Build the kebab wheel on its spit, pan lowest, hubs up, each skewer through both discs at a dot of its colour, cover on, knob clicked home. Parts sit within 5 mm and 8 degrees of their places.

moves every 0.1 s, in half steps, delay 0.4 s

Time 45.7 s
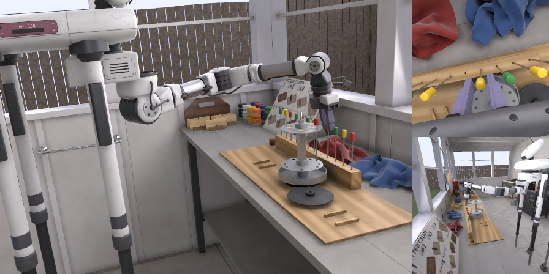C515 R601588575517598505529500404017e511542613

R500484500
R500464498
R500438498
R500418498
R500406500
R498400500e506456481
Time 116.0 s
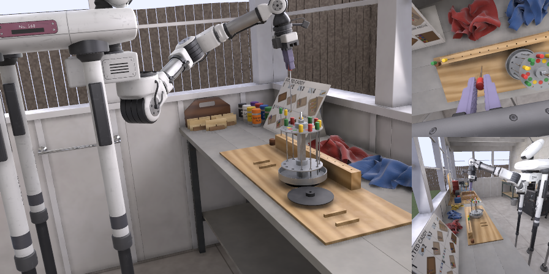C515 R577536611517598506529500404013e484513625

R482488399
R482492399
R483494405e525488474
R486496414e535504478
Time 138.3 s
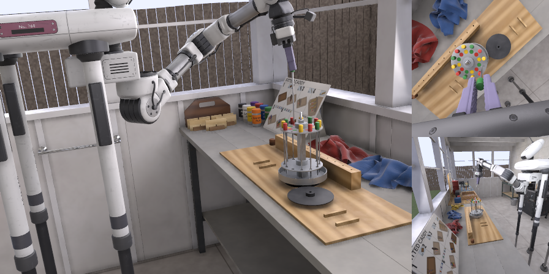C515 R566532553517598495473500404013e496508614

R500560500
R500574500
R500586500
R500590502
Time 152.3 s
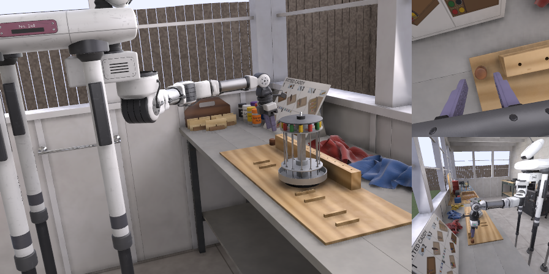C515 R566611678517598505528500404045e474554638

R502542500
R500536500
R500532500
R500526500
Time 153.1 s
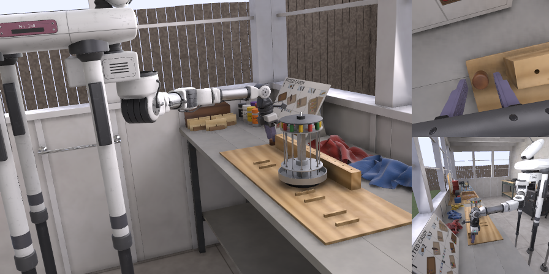C515 R567625678517598505529500404045e475561637

hold
hold
hold
hold
hold
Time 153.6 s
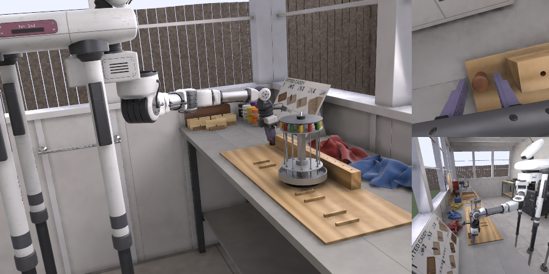C515 R567626678517598505528500404045e475562637

R500490498
R500474498
R498454489
R492434476
R489420461
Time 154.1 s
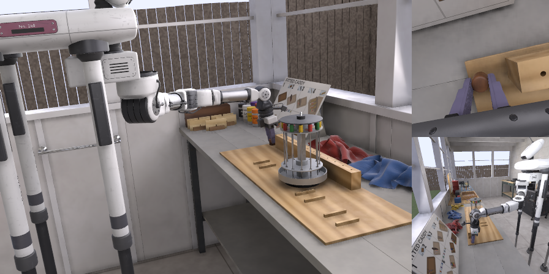C515 R567626678517598505528500404026e475562637

R486416446
R486420434
R485424428e472472509
R486428422e475472505
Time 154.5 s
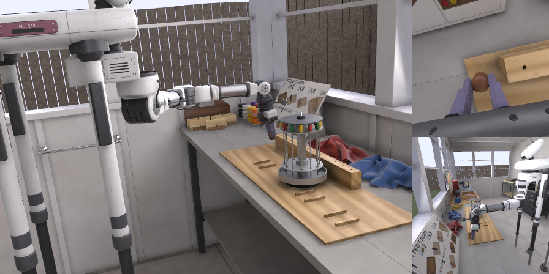C515 R566617676517598505528500404026e473557639

R489434419
R492438415
R492438413
R494442411
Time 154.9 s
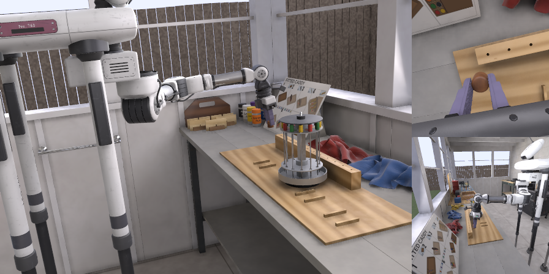C515 R563599662517598506528501404026e465549641

R497446408
R500450404
R502454405
R504456403
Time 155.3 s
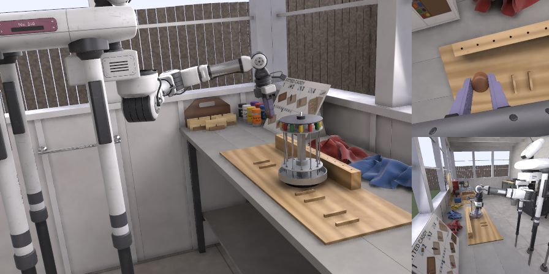C515 R561585644517598506529501404026e462542641

R506460401
R508464402
R513468401
R517472399
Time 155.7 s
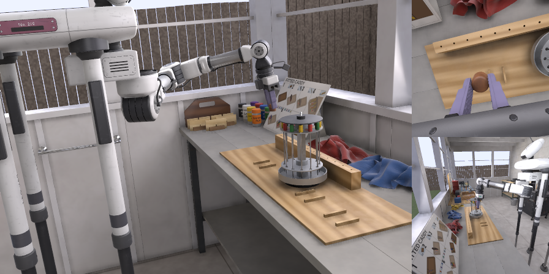C515 R561574624517598506529501404026e465535640

R519476400
R523482399e562484465
R527486399
R529494402
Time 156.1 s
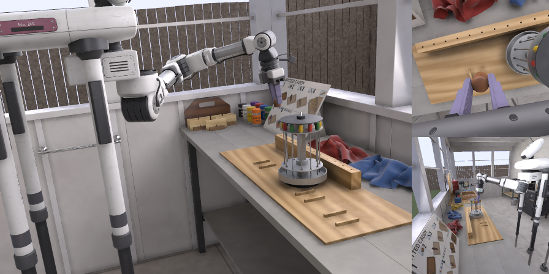C515 R563566602517598505529500404026e473528636

R532500408
R528506426
R523510451
R513510474
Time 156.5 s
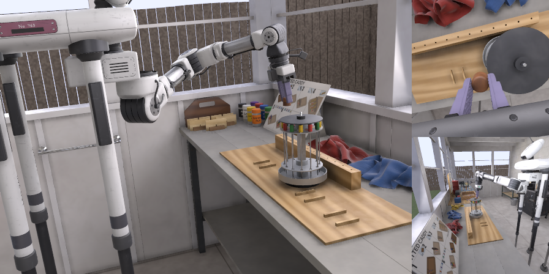C515 R568562580517598505529500404026e487524628

R504504489
R500500498
hold
hold
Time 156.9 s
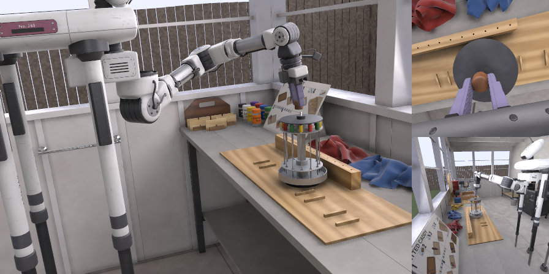C515 R574563564516598506529501404026e498522620

R500506500
R500510500
R500512502
R500512502
hold
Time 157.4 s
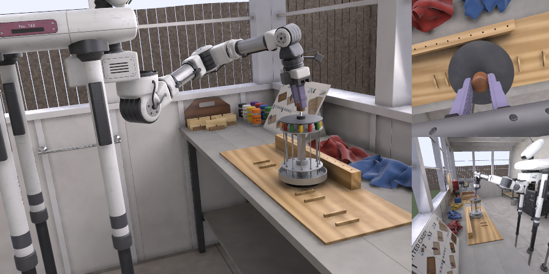C515 R575563563517598505529500404026e499522619

hold
R500504500
R500498500
R502494502
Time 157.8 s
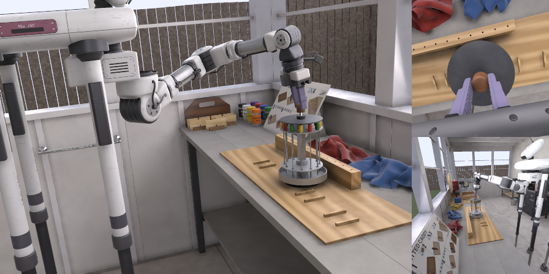C515 R575565563517598505529500404026e499523619

R504492503
R504494501
R502500500
R500510500
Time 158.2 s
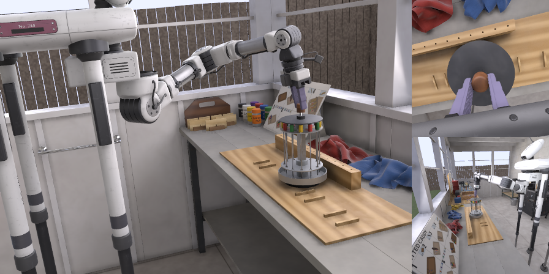C515 R575565563517598505529500404026e499522619

R500516500
R500512500
hold
hold
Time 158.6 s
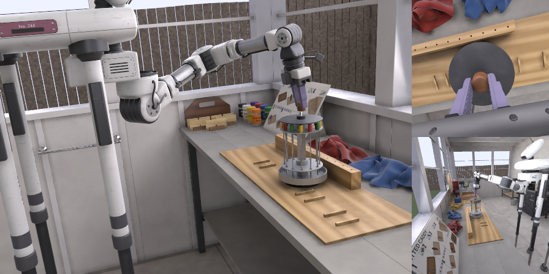C515 R575564563517598505528500404026e499522619

R500502500
R500496500
R496492499
R492492499
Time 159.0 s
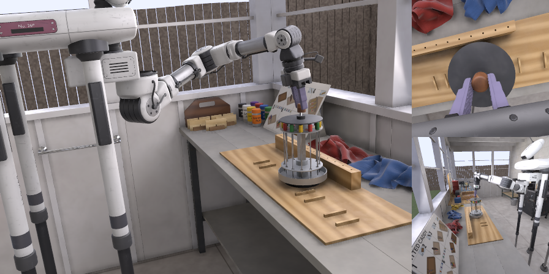C515 R575565563517598505529500404026e499522619

R492496499
R498500500
R500510498
R500518498
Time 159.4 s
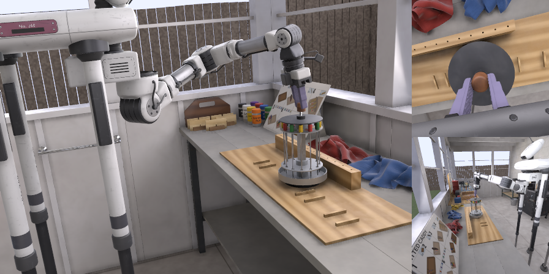C515 R575564563517598505529500404026e499522619

R500514500
hold
hold
R500502500
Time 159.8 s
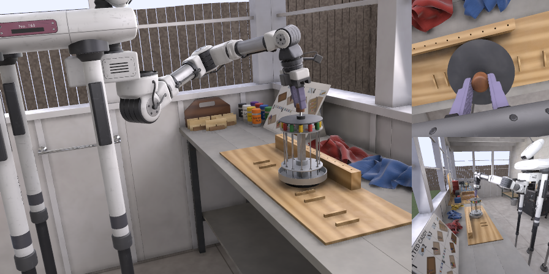C515 R574565563517598505529500404026e499522619

R502496502
R501494504
R501492504
R501494504
R502500502
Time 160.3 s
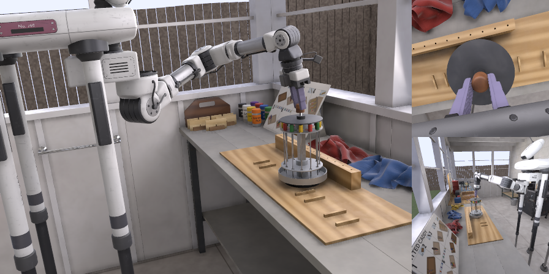C515 R574565563517598505529500404026e499522620

R502510500
R500516498
R500512500
R500506502
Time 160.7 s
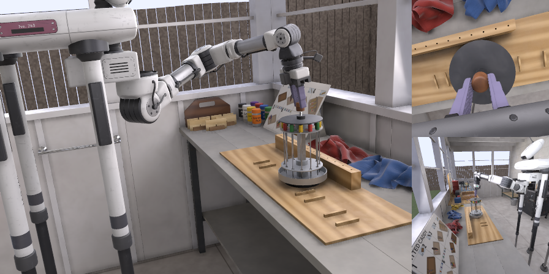C515 R574563564517598505528500404026e498522619

hold
hold
R500510500
R500518500
